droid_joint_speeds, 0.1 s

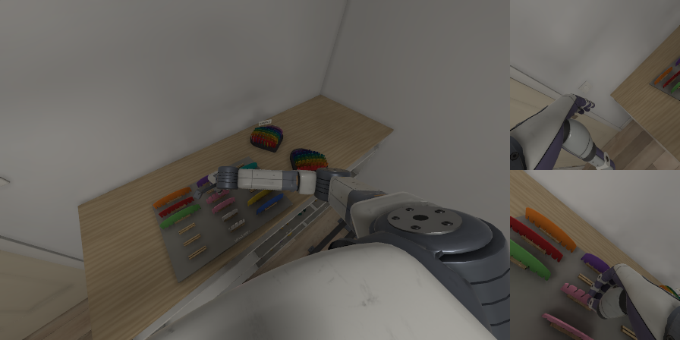R joints 42 29 -68 100 19 -70 58, 547 -70 59, 0 0 -100, 99 15 0, 0, tips 16 41 124, 22 54 123, 4 54 124, -10 41 67, -21 38 63. L joints -51 79 97 111 93 -99 10, 357 513 489, 0 0 -100, -100 0 0, 96, tips 15 12 123, 21 -106 124, 4 -106 125, -13 -107 122, -28 -104 102. Torso joints 831. Base. Head -26 50. Camera 119 -34 688, 57 -28 -77, -44 -90 0

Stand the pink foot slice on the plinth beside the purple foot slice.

[0.06, 0.15, 0.12, 0.19, 0.14, -0.15, -0.02, 1.00, 0.000, 0.000, 0.000, 0.000, 0.000, 0.000, 0.000, 0.000, 0.000, 0.000, 0.000, 0.000, 0.000, 0.000, 0.000, 0.00, 0.00, 0.00, 0.01, 0.00, 0.00, 0.01, 0.00, 0.000, 0.000, 0.000, 0.000, 0.000, 0.000, 0.000, 0.000, 0.000, 0.000, 0.000, 0.000, 0.000, 0.000, 0.000, 0.000, 0.000, 0.000, 0.00, 0.00, 0.00]
